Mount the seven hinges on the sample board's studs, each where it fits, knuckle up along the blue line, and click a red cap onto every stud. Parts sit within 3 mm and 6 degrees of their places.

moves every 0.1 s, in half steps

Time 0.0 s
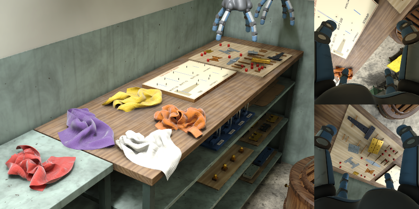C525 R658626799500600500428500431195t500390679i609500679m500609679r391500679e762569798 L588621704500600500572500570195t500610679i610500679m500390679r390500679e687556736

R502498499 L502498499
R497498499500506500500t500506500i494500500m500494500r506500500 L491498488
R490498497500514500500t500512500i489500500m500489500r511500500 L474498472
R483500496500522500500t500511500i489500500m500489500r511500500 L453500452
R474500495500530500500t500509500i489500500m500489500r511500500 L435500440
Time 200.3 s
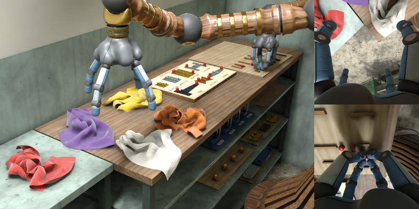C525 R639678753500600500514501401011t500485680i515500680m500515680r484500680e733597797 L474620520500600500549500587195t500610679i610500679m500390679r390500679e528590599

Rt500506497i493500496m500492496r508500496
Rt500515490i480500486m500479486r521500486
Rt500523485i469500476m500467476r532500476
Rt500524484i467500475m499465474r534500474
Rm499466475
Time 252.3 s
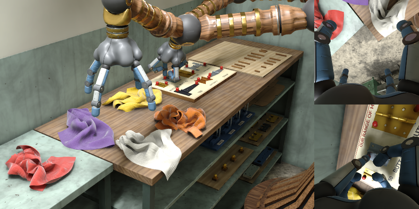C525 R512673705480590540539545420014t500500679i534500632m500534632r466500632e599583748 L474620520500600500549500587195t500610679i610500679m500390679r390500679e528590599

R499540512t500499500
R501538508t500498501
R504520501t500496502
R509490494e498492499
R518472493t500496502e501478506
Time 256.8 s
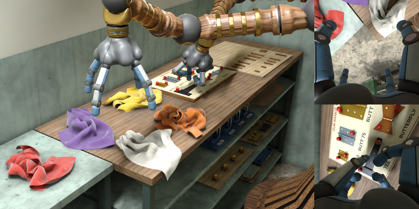C525 R541668684479590539539544420015t500499679i534500632m500534632r466500632e599582748 L474620520500600500549500587195t500610679i610500679m500390679r390500679e528590600

R555504550
R536510532
R518518516
R508524506
R500534507
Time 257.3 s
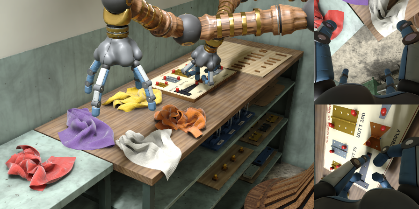C525 R549672692481590539539544419015t500499679i534500632m500534632r466500632e604583756 L474620520500600500549500587195t500610679i610500679m500390679r390500679e528590599

R496540512
R499536509
R501530506t500499501
R504504498
R507476498
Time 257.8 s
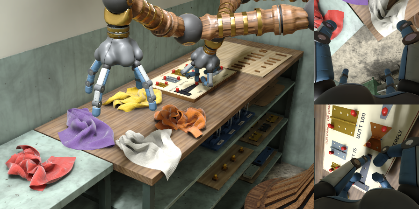C525 R549673692480590540539544419014t500501678i534500632m500534632r466500632e604584756 L474621520500600500549500587195t500610679i610500679m500390679r390500679e528591599

R513468519t500498501e510474520
R518472543t500499501
R522492548
R517506542t500501500
R508516523t500501499
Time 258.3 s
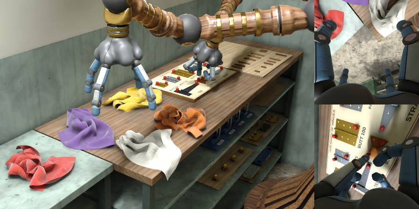C525 R552669701481590539539544419015t500499680i534500632m500534632r466500632e610580765 L474620520500600500549500587195t500610679i610500679m500390679r390500679e528591599

R501522508
R498534506
R497542510
R501538508
R502530507
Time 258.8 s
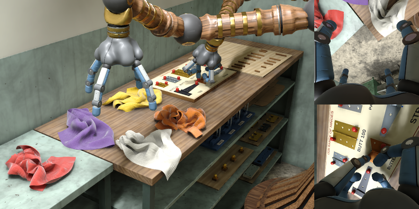C525 R552673703480589540539545419013t500502678i534500632m500534632r466500632e610583765 L475620520500600500549500587195t500610679i610500679m500390679r390500679e528590599

R506504499
R511476495t500497502e500486503
R520468503e504476508
R536472512t500499500
R553486522t500501500
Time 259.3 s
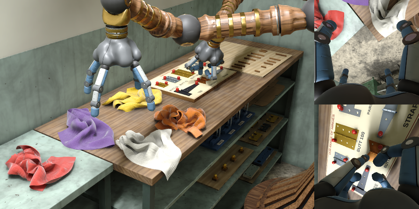C525 R555669704481590539539544419016t500499679i534500632m500534632r466500632e612579768 L474621520500600500549500587195t500610679i610500679m500390679r390500679e528591599

R559496528
R547506524t500501500
R530512517
R515516506
R505522504
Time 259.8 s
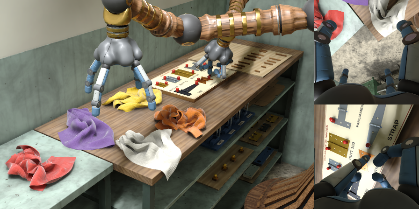C525 R566671709481590539539544419014t500500679i534500632m500534632r466500632e618580774 L474620520500600500549500587195t500610679i610500679m500390679r390500679e528591599

R498534506
R496542512t500499500
R499538509
R501532506t500498501
R504504498t500497502
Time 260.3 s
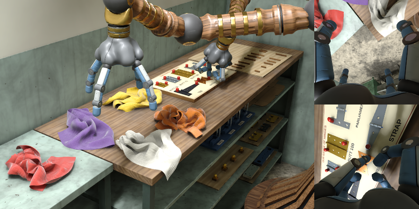C525 R565673710480589540539545420013t500502677i534500632m500534632r466500632e619582774 L475620520500600500549500587195t500610679i610500679m500390679r390500679e528591599

R508476496e499482502
R511468515t500497501
R517474537t500499500
R518492543t500500499
R512506538t500501500
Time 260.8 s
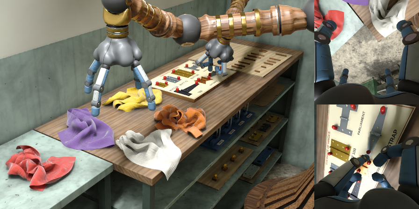C525 R567669716481590539539544419016t500499679i534500632m500534632r466500632e624578779 L474620520500600500549500587195t500610679i610500679m500390679r390500679e528591599

R506516522t500501500
R502524507
R498534506
R496542512
R500538510
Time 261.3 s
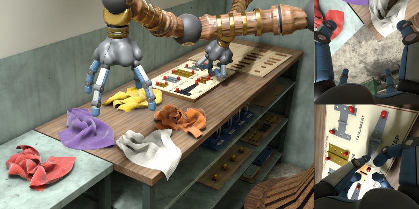C525 R567673719480589540539545420013t500502678i534500632m500534632r466500632e626580781 L474620520500600500549500587195t500610679i610500679m500390679r390500679e528590599

R502530504
R504504498e497498498
R504476495t500498501e497478500
R484470505t500498501
R461474516t500499500
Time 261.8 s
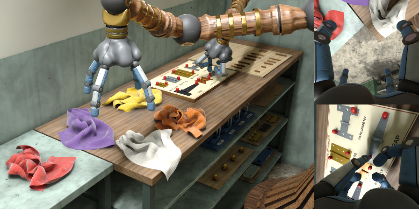C525 R565670720481590539539544419015t500500679i534500632m500534632r466500632e625577781 L473621520500600500549500587195t500610679i610500679m500390679r390500679e528591599

R436486527
R421494534t500501500
R433504528
R455510517
R481516509
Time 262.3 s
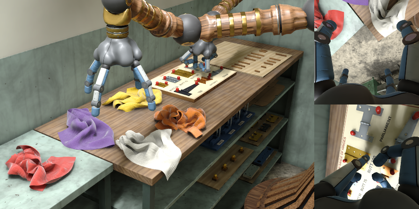C525 R548670726482590539539543419015t500500679i534500632m500534632r466500632e622577778 L474620520500600500549500587195t500610679i610500679m500390679r390500679e528590599

R496520505e497506498
R500532507
R496542512t500501499
R499538509t500501499
R502532504t500498500
